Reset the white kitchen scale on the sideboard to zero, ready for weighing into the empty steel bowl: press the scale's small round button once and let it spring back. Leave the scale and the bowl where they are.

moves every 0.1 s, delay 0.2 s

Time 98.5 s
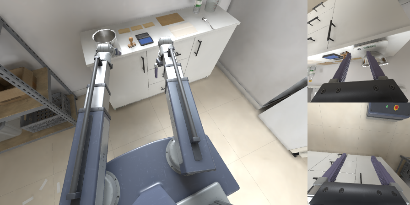C560 R513673402500600500408500461080e516610377 L433653431493567574400500490053e440610360

hold
hold
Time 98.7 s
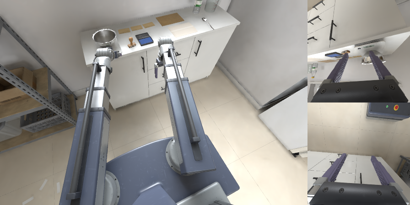C560 R513673402500600500408500461080e516610377 L433651425492565576400500490071e440610353

hold
hold
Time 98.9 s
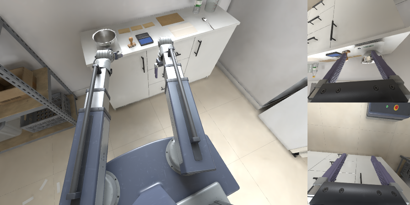C560 R513673402500600500408500461080e516610377 L434651424492564576400499490080e441610351

hold
hold
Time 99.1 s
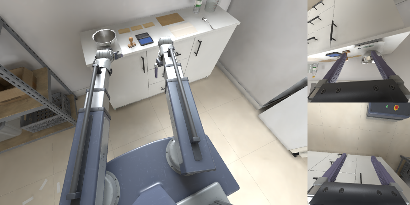C560 R513673402500600500408500461080e516610377 L434651424492564576400499490080e441610351

hold
hold
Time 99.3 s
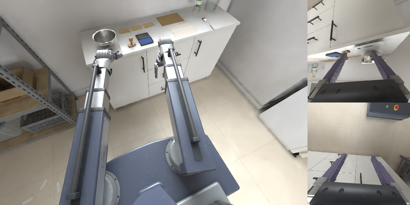C560 R513673402500600500408500461080e516610377 L434651424492564576400499490080e441610351

hold
hold
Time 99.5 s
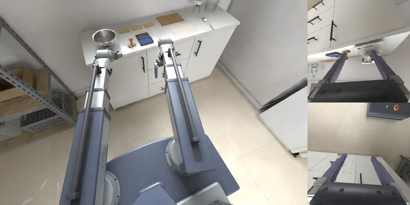C560 R513673402500600500408500461080e516610377 L433651424492564576400499490080e441610351

hold
hold
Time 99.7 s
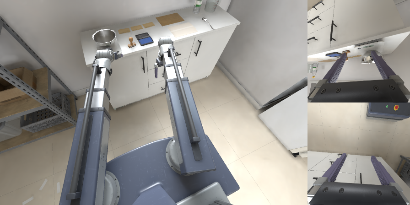C560 R513673402500600500408500461080e516610377 L433651424492564576400499490080e441610351

done
